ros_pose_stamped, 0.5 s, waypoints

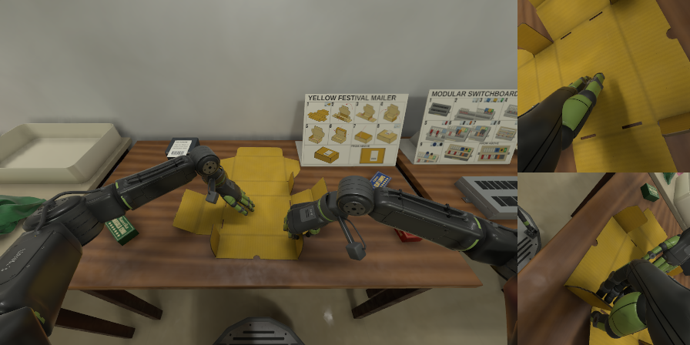R 366 -126 68, 17 -17 -97, 3 98 -17, 18, tips 15 30 125, 21 63 126, 4 64 126, -13 65 121, -27 67 109. L 471 120 33, -8 38 -92, -23 89 39, 30, tips 55 -104 74, 27 -143 97, 4 -154 102, -17 -141 103, -39 -121 88. Base. Head 0 45. Camera 103 0 585, 71 0 -71, 0 -100 0
right_pose: {position: {x: 0.3657, y: -0.1265, z: 0.0684}, orientation: {x: 0.009, y: 0.992, z: -0.086, w: 0.089}}
right_gripper: {position: 0.0184}
right_thumb: {thumb_x: 0.0154, thumb_y: 0.0301, thumb_z: 0.1246}
right_index: {index_x: 0.0212, index_y: 0.0629, index_z: 0.1256}
right_middle: {middle_x: 0.0035, middle_y: 0.0640, middle_z: 0.1255}
right_ring: {ring_x: -0.0125, ring_y: 0.0649, ring_z: 0.1214}
right_little: {little_x: -0.0275, little_y: 0.0667, little_z: 0.1090}
left_pose: {position: {x: 0.4714, y: 0.1196, z: 0.0331}, orientation: {x: 0.123, y: -0.972, z: -0.199, w: 0.016}}
left_gripper: {position: 0.0299}
left_thumb: {thumb_x: 0.0554, thumb_y: -0.1036, thumb_z: 0.0744}
left_index: {index_x: 0.0266, index_y: -0.1435, index_z: 0.0968}
left_middle: {middle_x: 0.0044, middle_y: -0.1535, middle_z: 0.1018}
left_ring: {ring_x: -0.0174, ring_y: -0.1405, ring_z: 0.1029}
left_little: {little_x: -0.0392, little_y: -0.1209, little_z: 0.0879}
base: {forward: 0.0000, left: 0.0000, turn_left: 0.000}
head: {pan: -0.001, tilt: 0.785}

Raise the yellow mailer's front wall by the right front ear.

right_pose: {position: {x: 0.3662, y: -0.1244, z: 0.0685}, orientation: {x: 0.008, y: 0.992, z: -0.087, w: 0.089}}
right_gripper: {position: 0.0000}
right_thumb: {thumb_x: 0.0155, thumb_y: 0.0391, thumb_z: 0.1247}
right_index: {index_x: 0.0213, index_y: 0.0513, index_z: 0.1258}
right_middle: {middle_x: 0.0035, middle_y: 0.0523, middle_z: 0.1257}
right_ring: {ring_x: -0.0125, ring_y: 0.0554, ring_z: 0.1215}
right_little: {little_x: -0.0275, little_y: 0.0568, little_z: 0.1090}
left_pose: {position: {x: 0.4684, y: 0.1219, z: 0.0282}, orientation: {x: 0.117, y: -0.969, z: -0.216, w: 0.023}}
left_gripper: {position: 0.0277}
left_thumb: {thumb_x: 0.0560, thumb_y: -0.1039, thumb_z: 0.0746}
left_index: {index_x: 0.0270, index_y: -0.1432, index_z: 0.0972}
left_middle: {middle_x: 0.0074, middle_y: -0.1475, middle_z: 0.1084}
left_ring: {ring_x: -0.0175, ring_y: -0.1452, ring_z: 0.0970}
left_little: {little_x: -0.0402, little_y: -0.1229, little_z: 0.0849}
base: {forward: 0.0000, left: -0.0006, turn_left: 0.000}
